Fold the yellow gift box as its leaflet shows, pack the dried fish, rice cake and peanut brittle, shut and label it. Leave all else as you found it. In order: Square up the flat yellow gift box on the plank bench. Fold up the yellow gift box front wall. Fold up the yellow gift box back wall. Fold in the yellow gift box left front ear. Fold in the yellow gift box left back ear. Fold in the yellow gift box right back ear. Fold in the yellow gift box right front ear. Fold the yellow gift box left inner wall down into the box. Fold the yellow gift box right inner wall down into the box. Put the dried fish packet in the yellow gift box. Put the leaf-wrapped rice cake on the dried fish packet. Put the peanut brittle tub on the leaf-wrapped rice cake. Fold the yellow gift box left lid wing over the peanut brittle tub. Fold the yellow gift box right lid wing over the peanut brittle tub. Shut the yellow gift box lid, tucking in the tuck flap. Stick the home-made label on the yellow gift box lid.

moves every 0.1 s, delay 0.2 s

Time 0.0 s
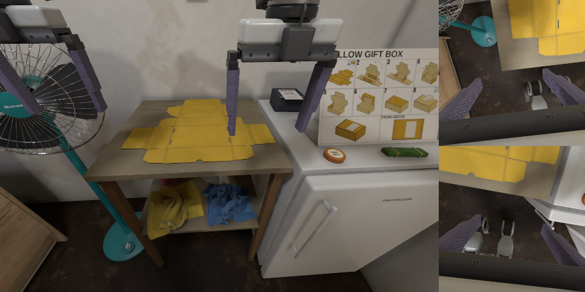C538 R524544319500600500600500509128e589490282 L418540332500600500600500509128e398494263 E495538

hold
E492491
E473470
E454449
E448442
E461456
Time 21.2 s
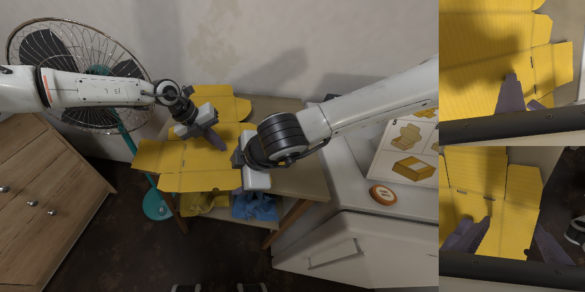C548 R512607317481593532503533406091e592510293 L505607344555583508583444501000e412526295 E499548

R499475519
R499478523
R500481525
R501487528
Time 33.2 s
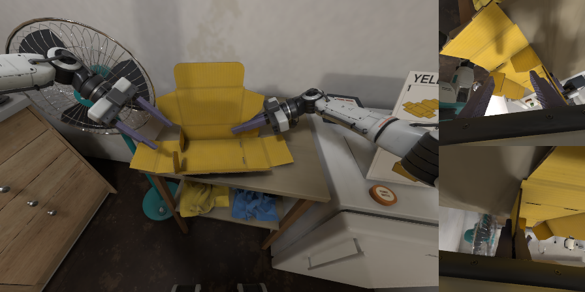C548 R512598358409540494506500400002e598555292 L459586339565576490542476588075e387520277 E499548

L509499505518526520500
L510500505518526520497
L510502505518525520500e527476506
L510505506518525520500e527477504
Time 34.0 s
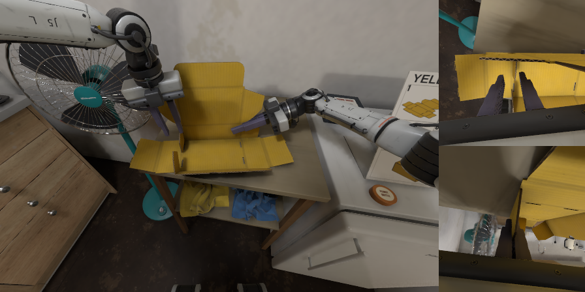C548 R512598358409540494506500400002e598555292 L466587343506599512598492518032e410500285 E499548

L501537506e501525513
L501533506
L501524503
L500516501
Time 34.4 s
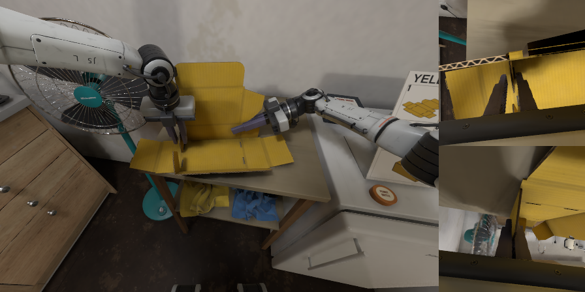C548 R512598358409540494506500400002e598555292 L468601346499598519600500506020e414506290 E499548

L500511499
L500511499500500500480e498508502
L500513498e498510503
L500516497
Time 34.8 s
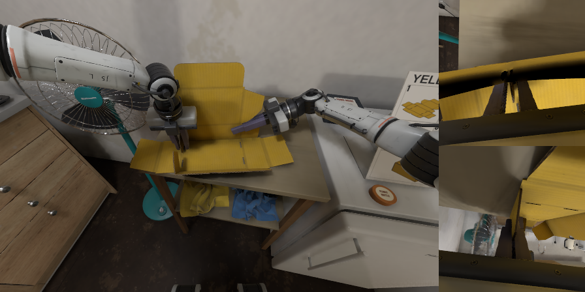C548 R512598358409540494506500400002e597555293 L468608347499598519600500506020e415510292 E499548

hold
hold
hold
R501502500499500500528
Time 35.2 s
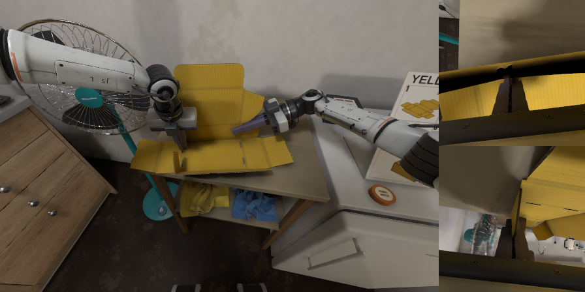C548 R512598358409540495506501400002e597555293 L468608347499598521600500506002e414511293 E499548

R504501500499500500540
R514500497499500500540
R527498493499499498540
R540498489501495491540
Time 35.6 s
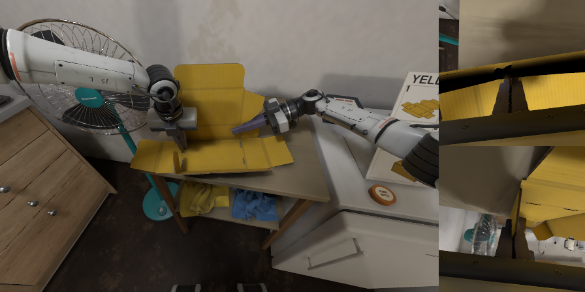C548 R512598358409540495506501400002e598555292 L469608347499598521600500505002e415511293 E499548

R538500486502490483540
R539503483503486475540
R540505483504485472540
R527503491503490481540
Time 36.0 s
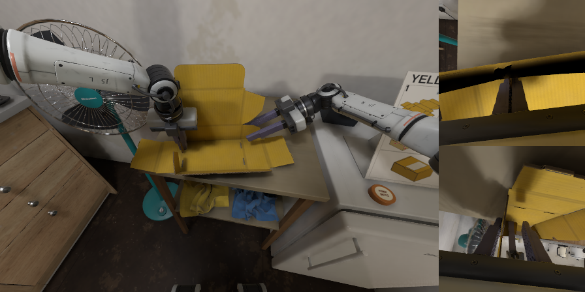C548 R525598353415552490513502401046e605550290 L469608347499598521600500505002e414511293 E499548

R509502498500496493540
R500502501499499499521
hold
hold
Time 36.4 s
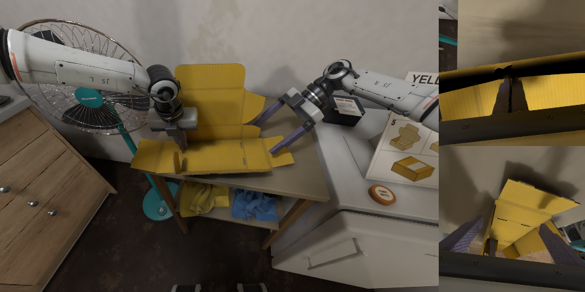C548 R537598348434573482527500404127e606541290 L469608347499598521600500505002e414511293 E499548

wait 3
R499502503
hold
R500502502
hold
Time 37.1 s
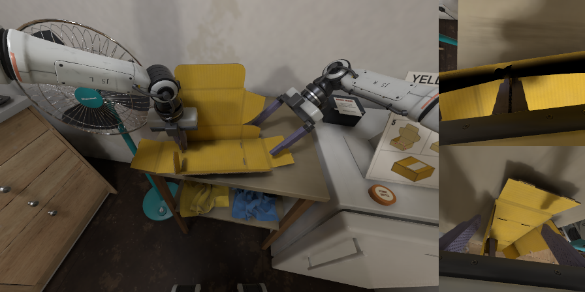C548 R537599348434573482527500404128e605541290 L469608347499598521600500505002e414511293 E499548

hold
R503503491500495500500e504496497
R506505479500490500500
R505508474500488499500
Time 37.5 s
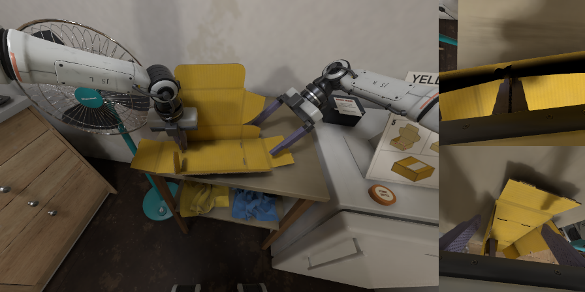C548 R537599348434573482527500404128e605541291 L469608347499598521600500505002e414511293 E499548

R501510474499489499500
R497509475
R493505478499501500500
R490501487499511501500
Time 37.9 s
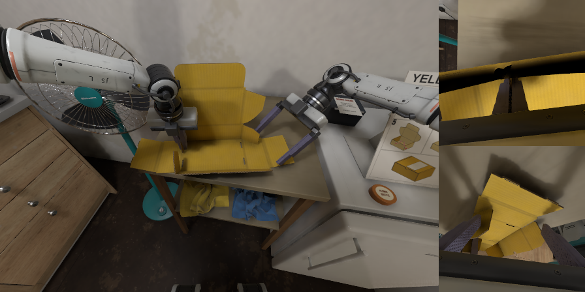C548 R539601338438573472542501409128e609540288 L469607347499598521600500505002e414511293 E499548

R488501496499519501500
R488501500499522502500
R489500503499522504487
R490498513499515505500
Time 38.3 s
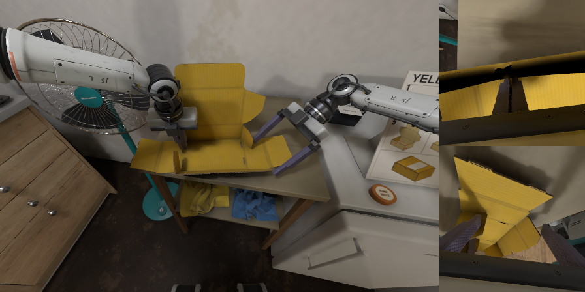C548 R535602331434573481528500404128e617540281 L469607347499598521600500505002e414511293 E499548

R490496522499508504473
R490495518500503504500
R490495508500500504490
R489497503500500505490
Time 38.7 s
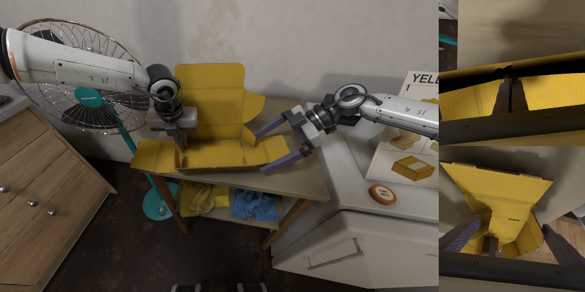C548 R531600335428569496505500400128e621541277 L469607347499598521600500505002e414511293 E499548

R487499502500500506477e498503502
R486501502499500506500
R485501503499500506489
R481500505500501507500
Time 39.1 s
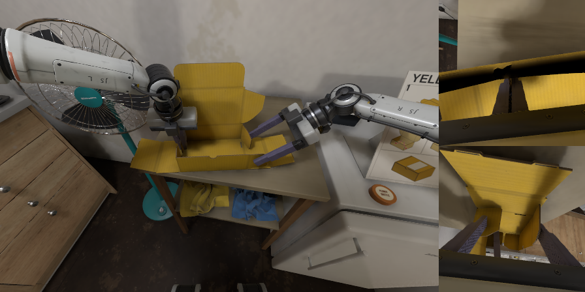C548 R526599337423564496505500400095e619542278 L469607347499598521600500505002e414511293 E499548

R480501507501502507524
R484502507500502507500
R485501505500501507530
R485501503500500506500
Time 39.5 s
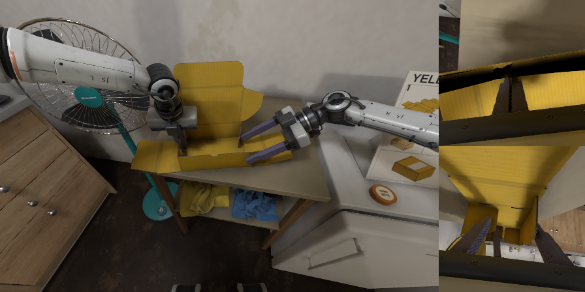C548 R520599337417556496505500400098e618546280 L469607347498598521600500508002e415511293 E499548

R488502502500500505500
R490502500
R493502499500500502500
R496501499
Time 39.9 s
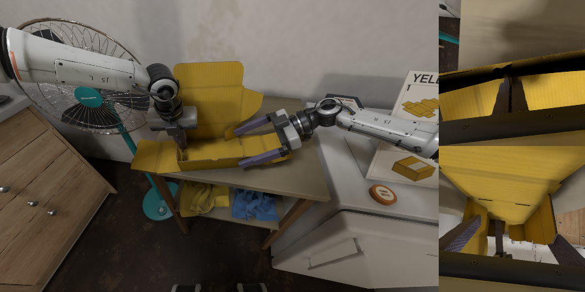C548 R514599338413548496505500400128e615550281 L469607347498598521600500508002e415511293 E499548

hold
R499501502
R500501502499500499490
R507501503499500497490
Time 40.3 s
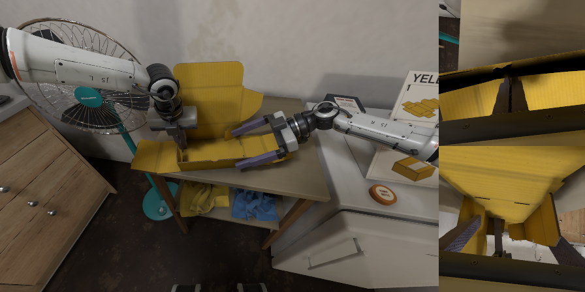C548 R513599337412547496505501400128e615551280 L469607347498598521600500508002e415511293 E499548

R514501504500500495490
R521501503501500492500
R523501500500500490500
R524501499500500489500
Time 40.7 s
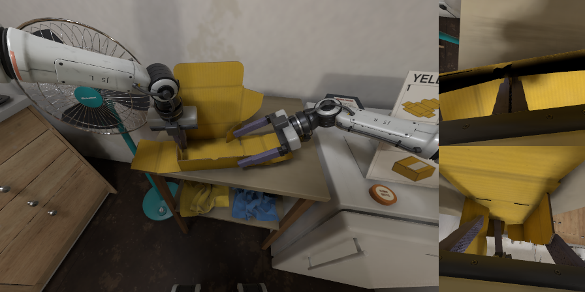C548 R516599337414550496505500400118e616549280 L469607347498598521600500508002e415511293 E499548

R523499500501499489460
R519490499505491490500e501481501
R515479499509483490460
R512474499511478490469
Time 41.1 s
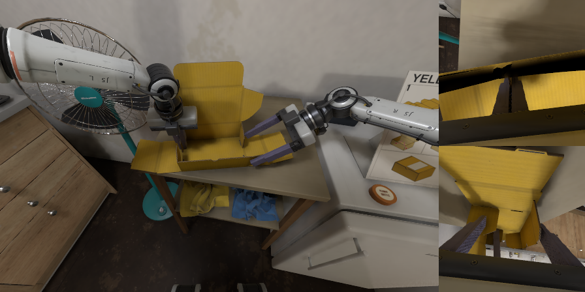C548 R526598337422563497505501400097e619543278 L469607347498598521600500508002e415511293 E499548

R510475498512477490467
R505480495514474489500
R499484492515472488484
R494488491515471487500
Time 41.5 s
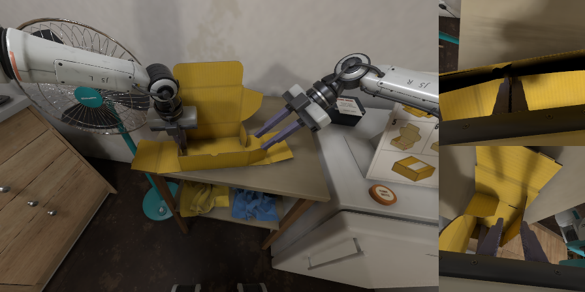C548 R532588335435575487535514407026e616535282 L469607347499598521600500508002e415511293 E499548

R492492492515471487491e481478513
R491495493516471487500e481480512
R490498493516471487500e481484511
R489502494515471487500e480486511
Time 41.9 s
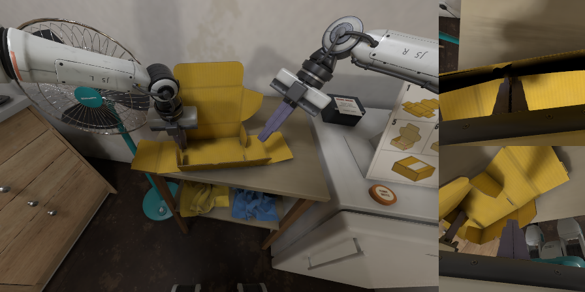C548 R530583331457589483573523435000e609527287 L469607347498598521600500508002e415511293 E499548

R488505495515471487500
R488510496515472488500
R488514498514474489500
R492516502508484493500
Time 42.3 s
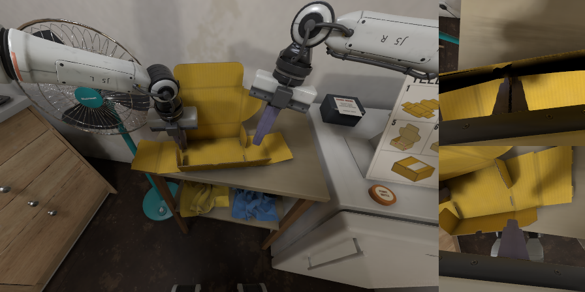C548 R526583328482598493596517479000e601520292 L469608347498598521600500508002e415511293 E499548

R497515506
R500511512500500500500
R499506516
R498505517
